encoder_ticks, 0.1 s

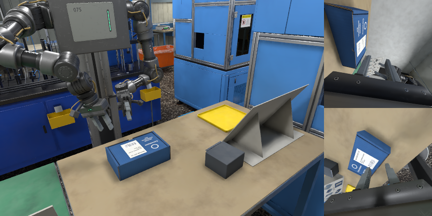R joints 77 24 -101 100 -58 -12 23, 488 -87 189, 4 30 -95, -67 -70 -25, 40. L joints -1 15 -81 99 69 -3 -84, 384 48 168, 98 -20 -7, 6 -2 100, 40. Torso joints 927. Base. Camera 1286 -210 633, -81 39 -43, 45 89 -4
2920,2326,897,3183,1391,1912,2307,40,2035,2222,1128,3175,2836,2016,1094,40,927,0,0,2048

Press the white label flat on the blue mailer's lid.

2947,2385,909,3236,1368,1935,2309,40,2036,2222,1128,3175,2836,2015,1094,40,927,0,0,2048
